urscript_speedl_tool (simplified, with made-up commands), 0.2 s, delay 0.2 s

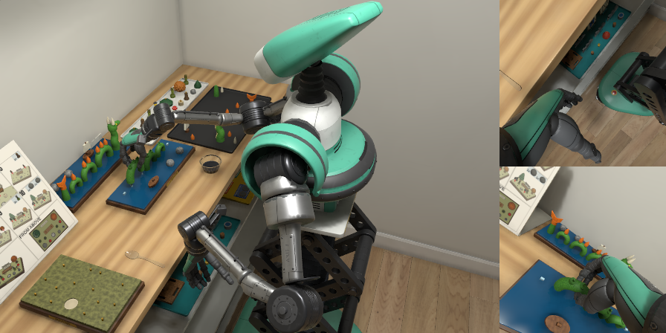R -359 943 1211, -7 100 -1, -94 -6 34, 17, tips 14 30 124, 23 63 125, 6 63 125, -10 43 56, -22 41 51. L -79 1062 845, 54 78 -31, 60 -61 -51, 96, tips 15 12 123, 21 -106 124, 4 -106 125, -13 -107 122, -28 -104 102. Base. Camera 1035, 1 62 79, 100 -1 0

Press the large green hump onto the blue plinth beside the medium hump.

right: speedl(in_tool([0.001, -0.005, 0.033, 0.02, -0.05, 0.04]), a=5)
right: rq_move(247)
right: set_thumb([0.000, 0.000, 0.000])
right: set_index([0.000, 0.000, 0.000])
right: set_middle([0.000, 0.000, 0.000])
right: set_ring([0.000, 0.000, 0.000])
right: set_little([0.000, 0.000, 0.000])
left: speedl(in_tool([0.000, 0.000, 0.000, 0.00, 0.00, 0.00]), a=5)
left: rq_move(0)
left: set_thumb([0.000, 0.000, 0.000])
left: set_index([0.000, 0.000, 0.000])
left: set_middle([0.000, 0.000, 0.000])
left: set_ring([0.000, 0.000, 0.000])
left: set_little([0.000, 0.000, 0.000])
set_base([0.000, 0.000, 0.00])
